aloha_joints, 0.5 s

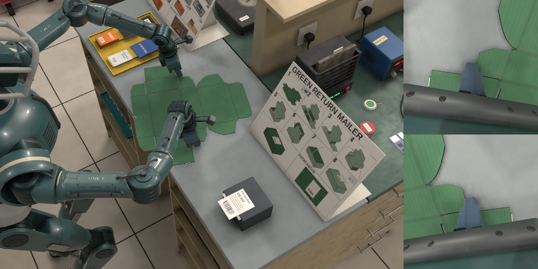R joints 88 26 -97 81 78 -75 68, 575 -117 874, 24 -1 -97, -18 -98 -3, 0. L joints 99 28 -117 65 103 -59 25, 632 207 874, 23 -7 -97, -17 -99 3, 0. Torso joints 351. Base. Camera 247 -1022 2278, 21 54 -82, 93 -38 -1
[1.720, 0.492, -2.042, 1.135, 1.791, -1.037, 0.432, 0.00, 1.543, 0.451, -1.688, 1.406, 1.356, -1.312, 1.179, 0.00, 0.351, 0.000, 0.000, 0.000]

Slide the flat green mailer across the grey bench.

[1.757, 0.455, -2.081, 1.222, 1.833, -1.094, 0.624, 0.00, 1.524, 0.498, -1.663, 1.337, 1.461, -1.342, 0.930, 0.00, 0.350, 0.000, 0.000, 0.001]
